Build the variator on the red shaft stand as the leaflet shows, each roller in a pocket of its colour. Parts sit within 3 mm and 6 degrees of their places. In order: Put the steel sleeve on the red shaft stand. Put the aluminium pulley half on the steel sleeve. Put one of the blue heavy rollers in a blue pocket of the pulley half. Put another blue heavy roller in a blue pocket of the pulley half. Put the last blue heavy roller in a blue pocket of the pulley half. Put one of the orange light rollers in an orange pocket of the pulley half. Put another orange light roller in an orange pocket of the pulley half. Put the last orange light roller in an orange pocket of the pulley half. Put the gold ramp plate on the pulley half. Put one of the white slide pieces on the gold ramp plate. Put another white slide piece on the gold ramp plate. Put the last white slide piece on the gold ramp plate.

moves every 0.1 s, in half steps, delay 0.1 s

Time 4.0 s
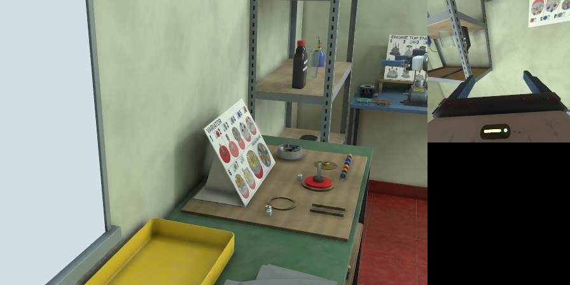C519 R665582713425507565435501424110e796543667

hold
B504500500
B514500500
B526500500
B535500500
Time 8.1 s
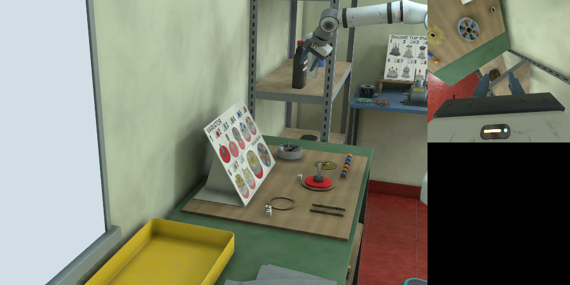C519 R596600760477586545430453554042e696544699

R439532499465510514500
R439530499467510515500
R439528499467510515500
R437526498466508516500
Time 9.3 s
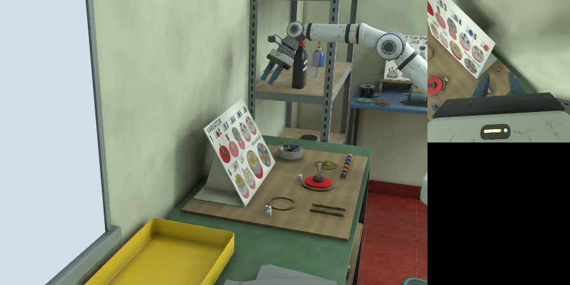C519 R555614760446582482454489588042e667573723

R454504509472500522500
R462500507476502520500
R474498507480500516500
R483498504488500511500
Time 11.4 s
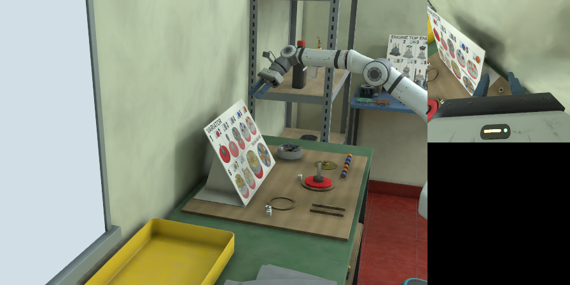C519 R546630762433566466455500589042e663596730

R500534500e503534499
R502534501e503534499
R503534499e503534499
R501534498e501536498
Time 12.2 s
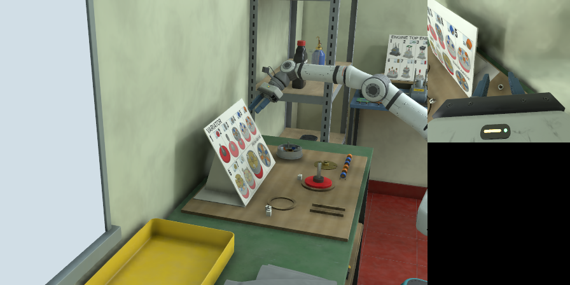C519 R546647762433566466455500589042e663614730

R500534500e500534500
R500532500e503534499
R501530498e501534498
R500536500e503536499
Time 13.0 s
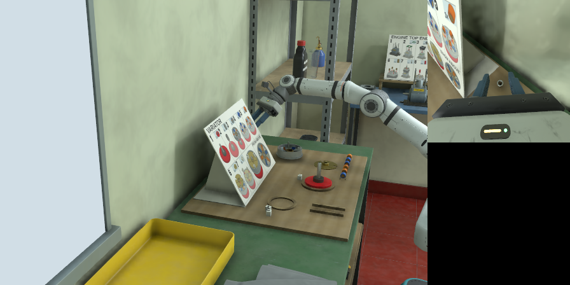C519 R546663762433566466455500589042e663629730

R500536500e500538500
R500536500e500538500
R500536500e500538500
R500534500e500536500
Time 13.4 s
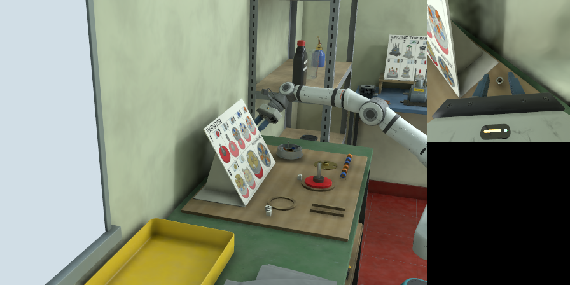C519 R546671762433566466455500589042e663638731

R500534500e501534498
R501528498e501534498
R500522500e500536500
R500512500e500526500
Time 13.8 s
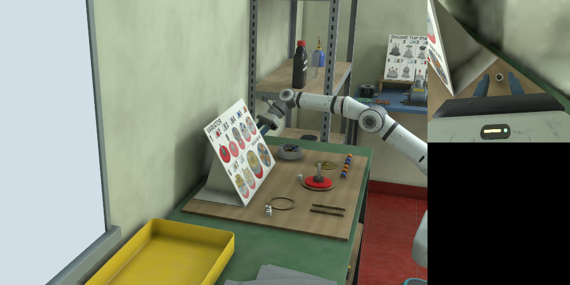C519 R546677762433566466455500589042e663645731

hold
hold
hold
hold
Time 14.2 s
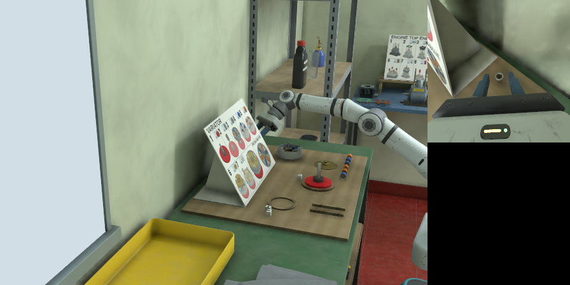C519 R546678762433566466455500589042e663647731

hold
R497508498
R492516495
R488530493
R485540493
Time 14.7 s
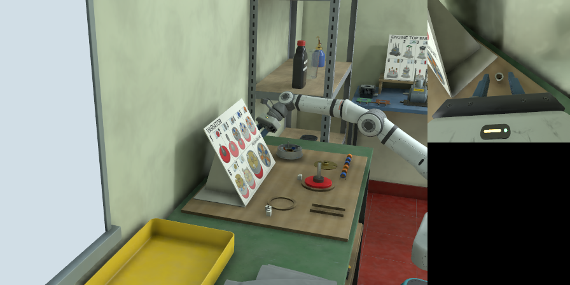C519 R545680762433566466455500589042e662648730

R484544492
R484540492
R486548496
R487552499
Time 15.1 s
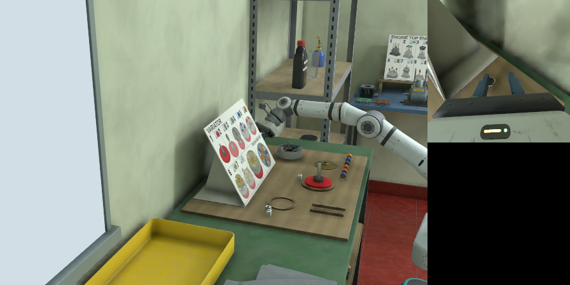C519 R542684760432564465455500589043e660649730

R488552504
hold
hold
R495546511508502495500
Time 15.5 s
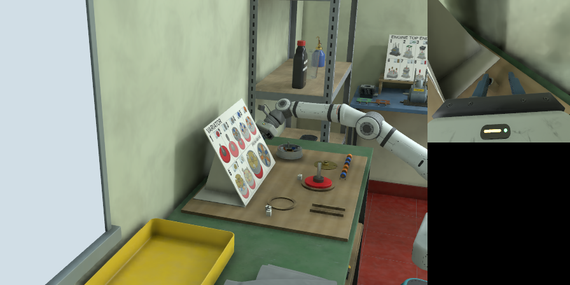C519 R541685758432563464455502589043e660650730

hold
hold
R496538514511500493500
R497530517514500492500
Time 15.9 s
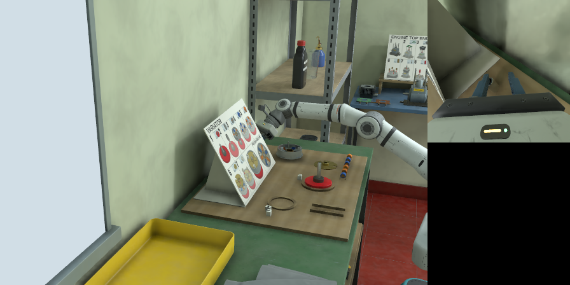C519 R541685758431563464455503590043e660650730

R498522518
R499516516
R500510512
R502506511
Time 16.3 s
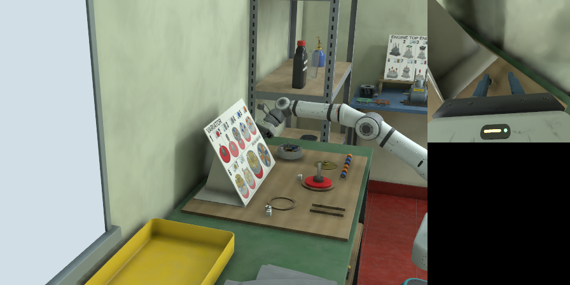C519 R542684760433566466456501590042e660651730

R505502508
R505496508
R506490506
R508484505
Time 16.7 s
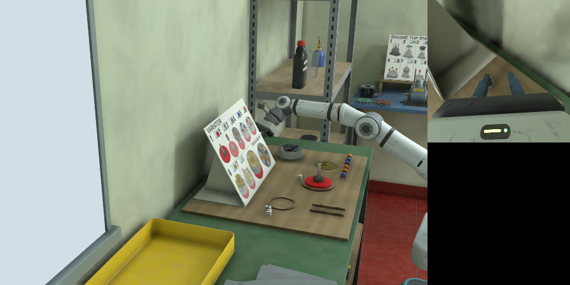C519 R542684762433567467456499590042e660650731

R512480500504498498500
R515480495503496495500
R518482490503496495500
R524486489503494495500
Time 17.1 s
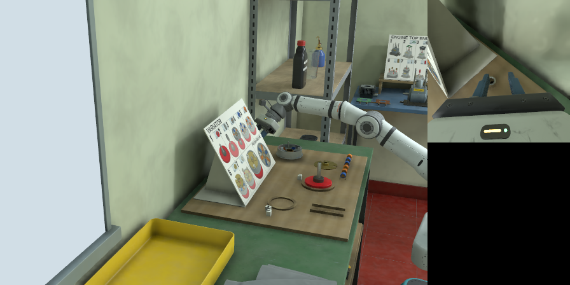C519 R545680762435569468454499589042e662647730

R525490487502494494500
R521494490502496494500
R511498493502498497500
hold
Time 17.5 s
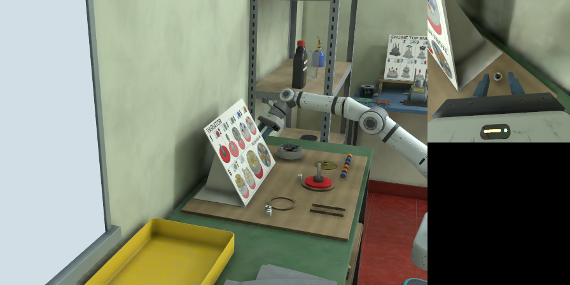C519 R550678759439572467451499587042e664643728

R500502500
hold
hold
R498502499497500501500
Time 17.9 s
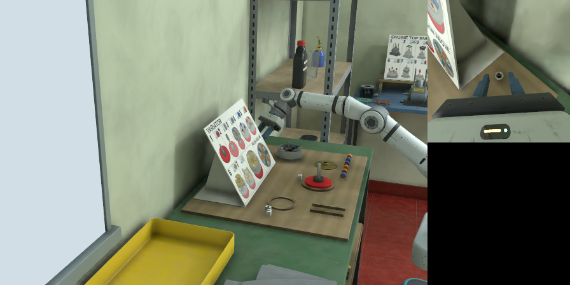C519 R550678759439572467451499587042e664643728

R496508500496500500500
R492522497
R488536493
R485542490499500502500
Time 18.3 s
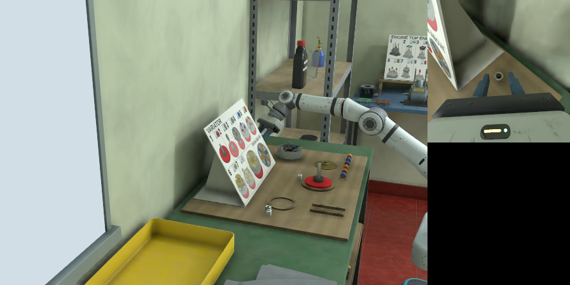C519 R548682758440572465451500587042e662645729

R485544493
R490536494
R492524495
R495512497
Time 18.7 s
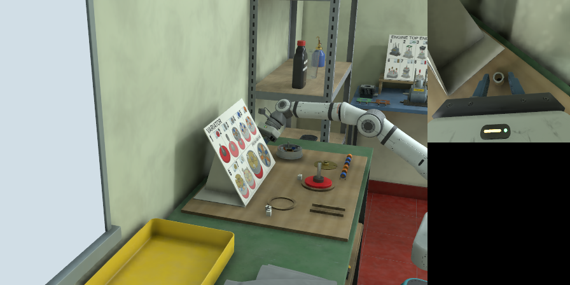C519 R545690757439571465451501587042e661647728

R498506499
hold
hold
R500500500500500500477
hold
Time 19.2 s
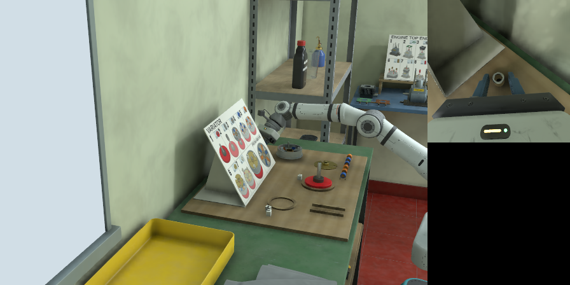C519 R545691757439571465451500587042e661647728

hold
hold
hold
hold
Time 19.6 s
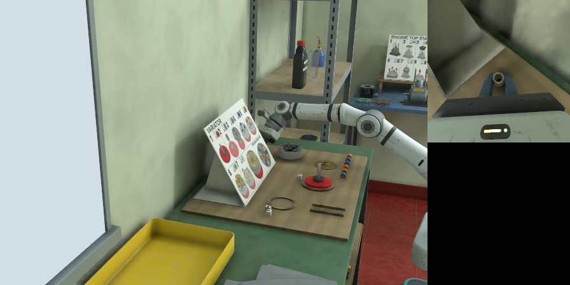C519 R545691757439571465451501587023e661647728

R500498500500500500493
hold
R500500500500500500504
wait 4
R505484503
R512464503501502498500
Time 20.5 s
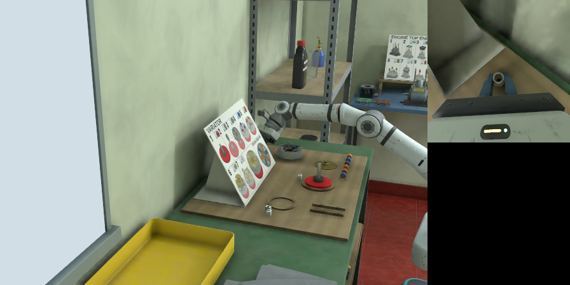C519 R545690757439571465451501587023e661647728

R535442494502510497500
R557432481500520496500
R572436461502524494500
R577454445503526492500
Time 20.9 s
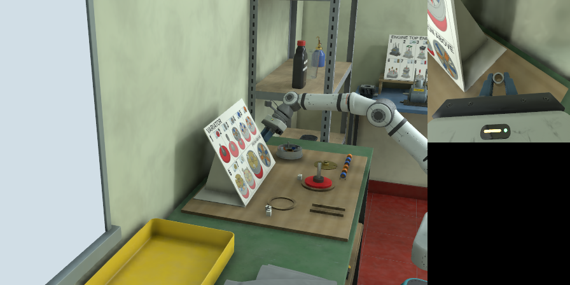C519 R556677753437573473462501593023e673628720

R579468432503526495500
R578476426502526497500
R574484421500526496500
R569484418500526496500
